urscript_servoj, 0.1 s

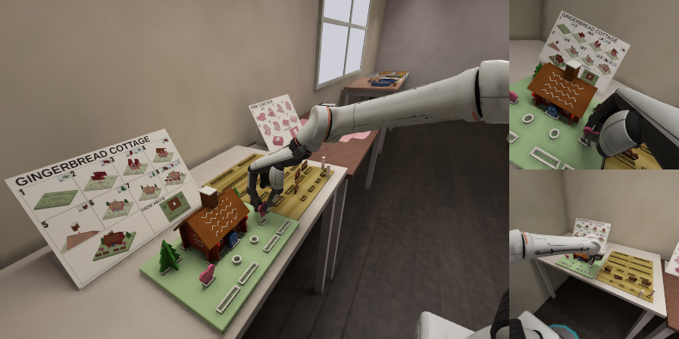R joints 19 1 109 23 46 -50, 621 -65 74, 3 20 -98, 100 3 3, 1, tips 21 55 176, 34 78 178, 9 77 178, -14 61 80, -31 59 72. Torso joints 333. Base. Camera 316 404 482, 51 -73 -46, -83 -55 -5
servoj([0.3234, 0.0195, 1.9089, 0.3937, 0.8087, -0.8650])
rq_move(252)
set_thumb([0.021, 0.055, 0.176])
set_index([0.034, 0.078, 0.178])
set_middle([0.009, 0.077, 0.178])
set_ring([-0.014, 0.061, 0.080])
set_little([-0.031, 0.059, 0.072])
set_torso([0.333])
set_base([0.000, 0.000, 0.0000])

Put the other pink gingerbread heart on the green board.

servoj([0.3185, 0.0202, 1.9169, 0.4076, 0.7960, -0.8670])
rq_move(255)
set_thumb([0.022, 0.064, 0.174])
set_index([0.033, 0.074, 0.177])
set_middle([0.008, 0.073, 0.176])
set_ring([-0.014, 0.061, 0.079])
set_little([-0.030, 0.059, 0.073])
set_base([0.000, 0.000, 0.0001])
